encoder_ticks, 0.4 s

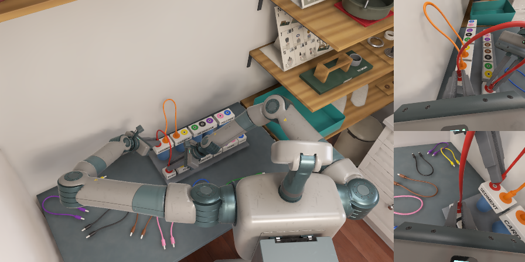R joints 92 -20 -136 80 19 -6 90, 500 355 86, 6 70 -72, 100 -8 1, 12. L joints 69 80 -96 104 117 -22 -49, 593 418 157, 54 -53 -66, -70 -71 -1, 13. Torso joints 802. Base. Camera -462 338 1559, 62 -6 -78, -6 -100 3
3093,1820,500,2957,2263,1975,3068,12,2837,2962,951,3233,3383,1797,1494,13,802,0,0,2048

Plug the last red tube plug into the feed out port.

3083,1814,491,2944,2265,1980,3067,0,2825,2954,951,3222,3392,1799,1481,0,802,0,0,2048
